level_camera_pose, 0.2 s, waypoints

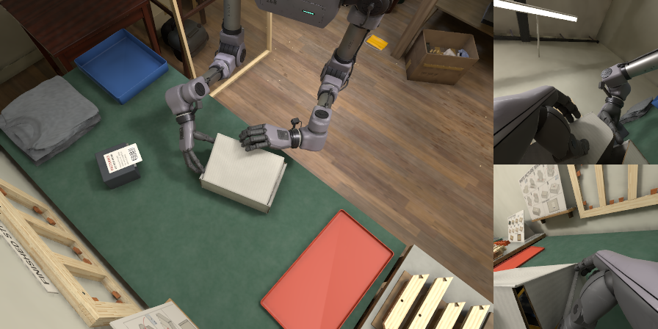R -102 962 489, 70 64 -32, -45 5 -89, 96, tips 17 -14 123, 26 105 124, 5 106 125, -16 106 122, -39 99 105. L 28 887 510, -86 50 -10, 49 87 6, 39, tips 16 -21 124, 23 -74 125, 5 -75 125, -13 -75 122, -34 -75 110. Base. Camera 1047, 3 90 43, 100 -3 0
R475741372570564468455505411096t500500500i500500500m500500500r500500500l500500500 L507722378414550490549587506039t500500500i500500500m500500500r500500500l500500500 B500500500

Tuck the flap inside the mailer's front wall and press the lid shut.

R475743373570564469455507411096t492506501i500503499m500499500l499502499 L507723377414550490549587506042t498503500r500501500
